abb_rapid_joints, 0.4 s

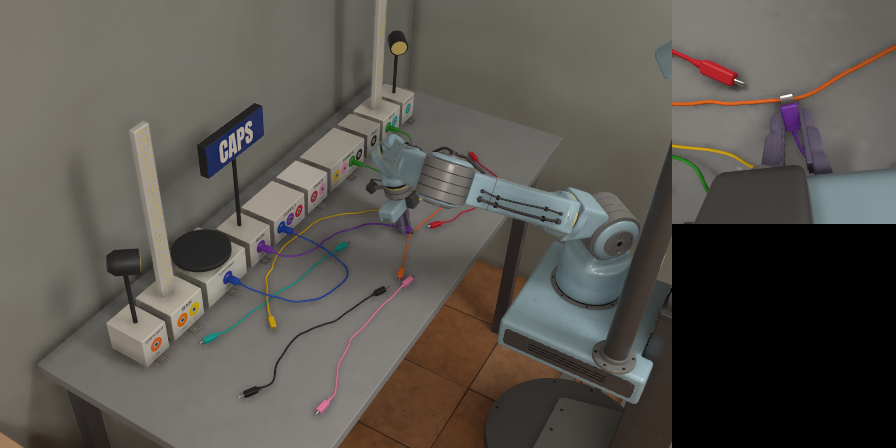R joints -48 64 -67 107 32 86 109, 507 56 16, -26 -1 -97, -4 100 0, 16. Torso joints 465. Base. Camera -167 1444 1286, 41 -65 -64, -84 -54 1
MoveAbsJ [-47.9,63.8,-66.6,107.0,32.2,85.6,109.1], vmax, fine, tool0;
g_MoveTo 15.5;
Set_torso [465.0];
Set_base [0.0,0.0,0.0];

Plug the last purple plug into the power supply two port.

MoveAbsJ [-48.5,61.6,-66.7,105.5,28.5,85.9,107.3], vmax, fine, tool0;
g_MoveTo 0.0;
Set_base [0.1,0.2,0.0];
